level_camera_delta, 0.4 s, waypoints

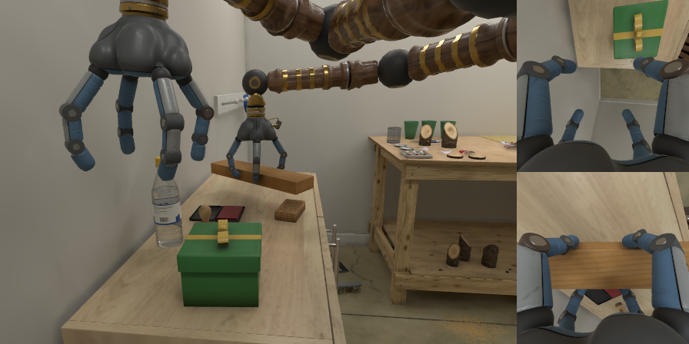R -9 272 1046, 0 100 0, 3 0 -100, 117, tips 0 -70 179, 65 -6 178, -7 67 178, -67 7 178. L -165 91 463, -10 99 1, 78 8 62, 140, tips 0 83 179, 76 0 179, 0 -76 179, -76 0 179. Camera 370, 0 25 97, 100 2 0

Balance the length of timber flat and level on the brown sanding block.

R527487463499533500485t499523496i470525491m525470492r529474492 L497508571501500507480t500489500i483500499m500517499r517500499
